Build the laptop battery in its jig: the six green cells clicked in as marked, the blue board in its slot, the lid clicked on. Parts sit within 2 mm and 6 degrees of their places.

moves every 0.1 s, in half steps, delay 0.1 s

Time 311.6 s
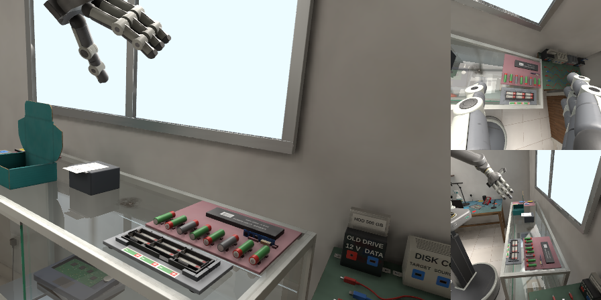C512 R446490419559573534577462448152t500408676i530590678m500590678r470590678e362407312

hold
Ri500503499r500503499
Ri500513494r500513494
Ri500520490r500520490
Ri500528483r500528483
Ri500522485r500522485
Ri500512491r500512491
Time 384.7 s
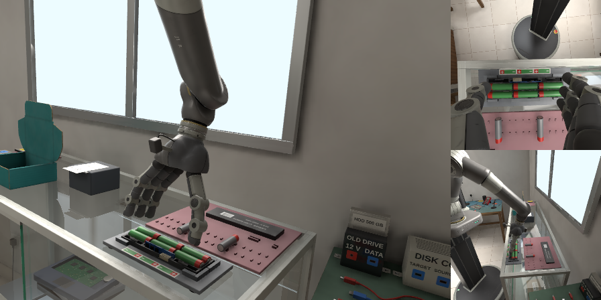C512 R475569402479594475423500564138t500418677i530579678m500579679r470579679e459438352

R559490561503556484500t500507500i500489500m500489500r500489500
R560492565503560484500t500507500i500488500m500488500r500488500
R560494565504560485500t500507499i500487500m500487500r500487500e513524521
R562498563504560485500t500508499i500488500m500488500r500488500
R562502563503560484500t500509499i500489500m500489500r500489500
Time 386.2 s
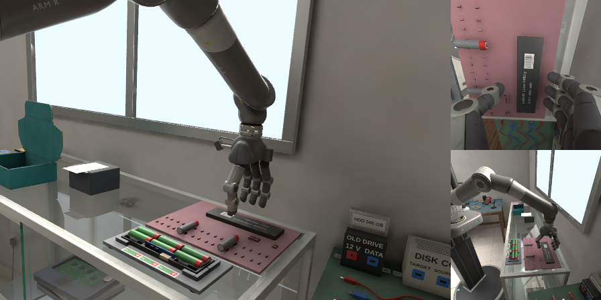C512 R517574447500600499556501583082t500445676i530550678m500550678r470550678e463460379

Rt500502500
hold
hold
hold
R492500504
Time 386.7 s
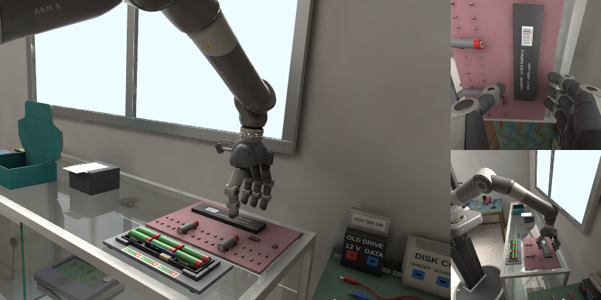C512 R518575448500600500556500583081t500446676i530551678m500550678r470550678e464460379

R484500510500498500500
R481500513
R483500512
hold
R497498500
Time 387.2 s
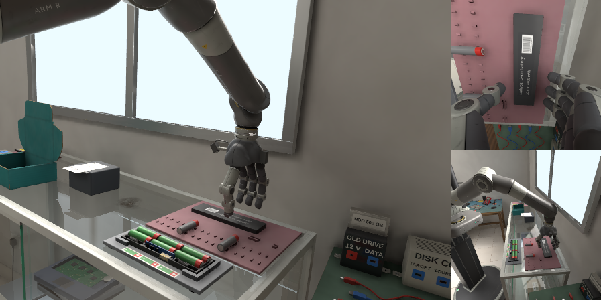C512 R514575450500600500555500583081t500447676i530551678m500550678r470550678e462460380

hold
R500500500
hold
hold
hold
R486500507
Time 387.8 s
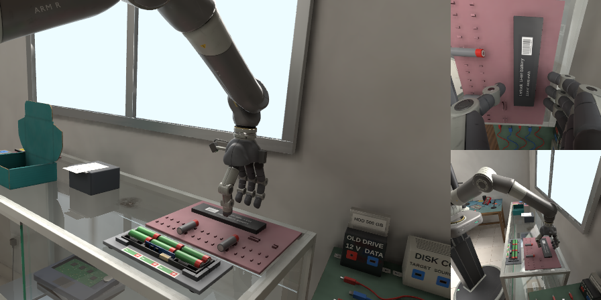C512 R514575450500600500555500583081t500447676i530551678m500550678r470550678e462459380

R475500515
R469500519
R470500517501500498500
R484500510
hold
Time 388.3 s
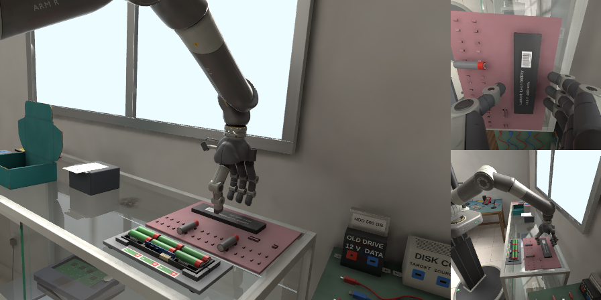C512 R507575454501600500555499583081t500447676i530551678m500550678r470550678e460458382

R500500500
hold
hold
hold
R501514498t500504500i500496500m500496500r500496500
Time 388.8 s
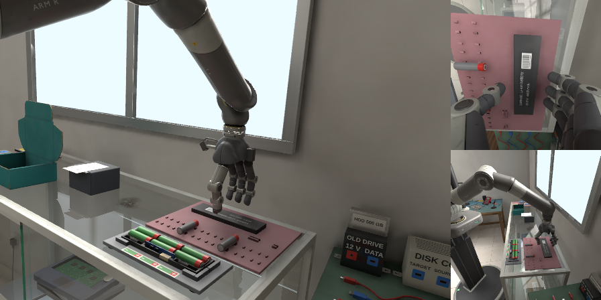C512 R507575454501600500555499583081t500447676i530551678m500550678r470550678e460458382

R501526498500500503500t500505500i500495500m500495500r500495500
R501530498t500505500i500495500m500495500r500495500
R500528500t500505500i500495500m500495500r500495500
R500524500t500505500i500495500m500495500r500495500
R498520499t500505500i500495500m500495500r500495500
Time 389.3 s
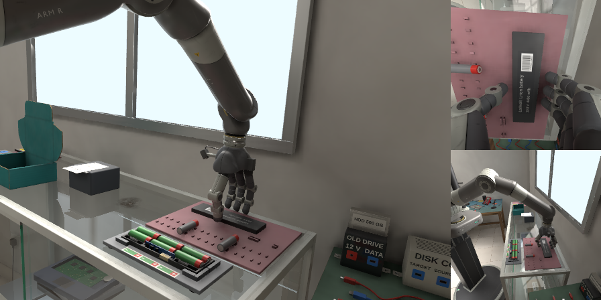C512 R507582454499600500555500583069t500452676i530545678m500545678r470544678e461461383

R500512500t500505500i500495500m500495500r500495500
Rt500505500i500495500m500495500r500495500
Rt500505500i500495500m500495500r500495500
Rt500505500i500495500m500495500r500495500
Rt500505500i500495500m500495500r500495500
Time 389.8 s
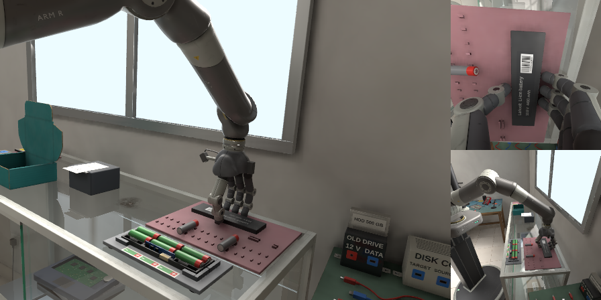C512 R507584454500600501555500583057t500458676i530538678m500538678r470538678e462462384

Rt500505500i500495500m500495500r500495500
Rt500501500i500499500m500499500r500500501
R498502499t500503499r500499500
R498490499
R500476497t500504499i500498499m500499499
R496462492
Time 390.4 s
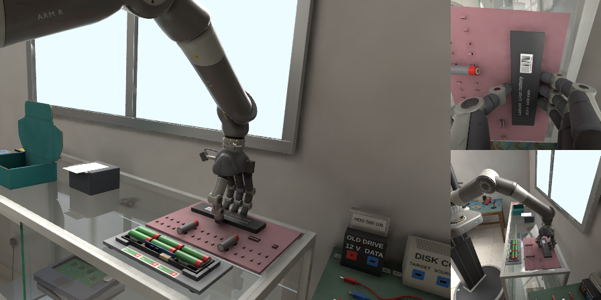C512 R507583454500600500555500583054t500459676i530536678m500536678r470536678e461462383

R488456483e493464476
R480462468
R471476450
R459486433
R449490420
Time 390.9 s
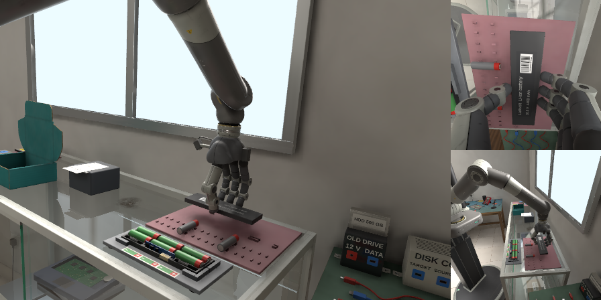C512 R502574445500600501555499583054t500459676i530536678m500536678r470536678e459451377

R444494410
R443498409
R444498410
R446498412497500500500
R447498413
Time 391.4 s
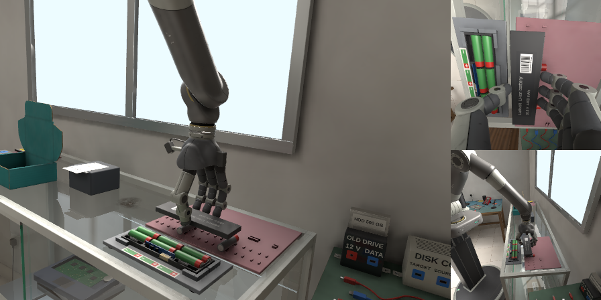C512 R487572421500600501555499583054t500459676i530536678m500536678r470536678e451434363

R451500421
R461502434
R470504452
R481510469
R488516483
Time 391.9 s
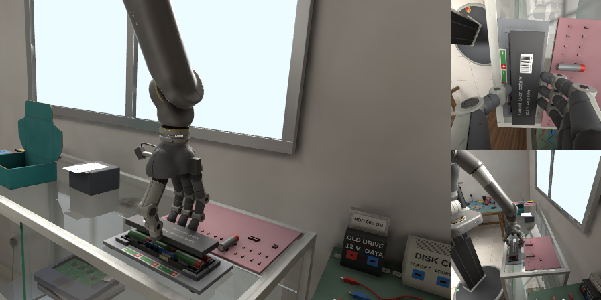C512 R476573403500600500555499583054t500459676i530536678m500536678r470536678e443425354

R495512491
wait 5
R500500500
hold
hold
R500508500500502500500
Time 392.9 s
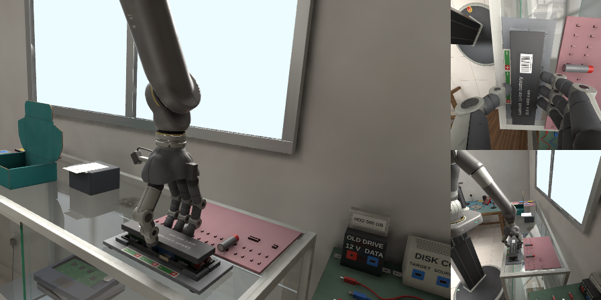C512 R475575402500600500555500583054t500459676i530536678m500536678r470536678e443425354

R500514503500504500500
R500514503
R499512502
hold
hold
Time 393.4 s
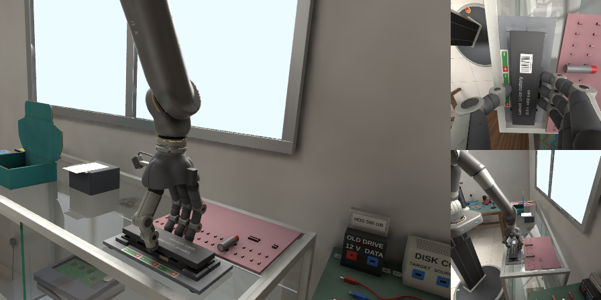C512 R475578402500600500557500582054t500459676i530536678m500536678r470536678e445427356

hold
Rt500502500i500499500m500499500
Rt500501500i500499500m500499500r500499500
Rt500498500i500502500m500502500r500502500
Rt500497500i500503500m500503500r500503500
Rt500496500i500505500m500505500r500505500
Rt500497500i500505500m500505500r500506500
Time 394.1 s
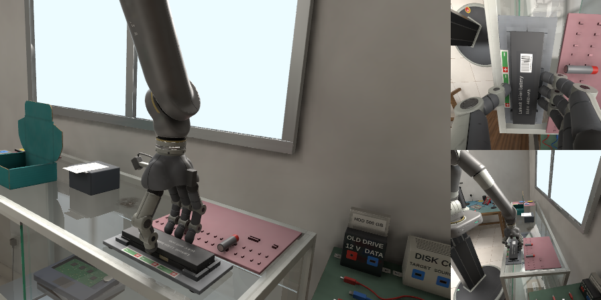C512 R474578402500600500557500582058t500457676i530538678m500538678r470538678e445427356

Ri500504500r500504500
Ri500503500
R500494500
R501482498500498500500
R500480497
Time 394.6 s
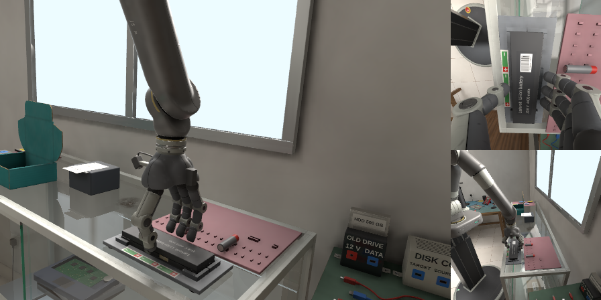C512 R475577402500600500557500582064t500455676i530543678m500542678r470543678e445427356

hold
R500498500
hold
hold
hold
